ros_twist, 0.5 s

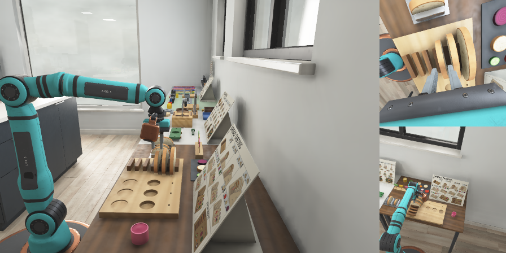R 562 -149 124, 0 0 -100, 93 -36 0, 26. Base. Camera 318 -1196 520, 34 90 -27, 94 -35 1

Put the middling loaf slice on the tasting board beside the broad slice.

twist: {linear: {x: 0.039, y: 0.103, z: 0.086}, angular: {x: 0.00, y: 0.00, z: 0.63}}
gripper: {position: 0.026}
cmd_vel: {linear: {x: 0.000, y: 0.000}, angular: {z: 0.000}}
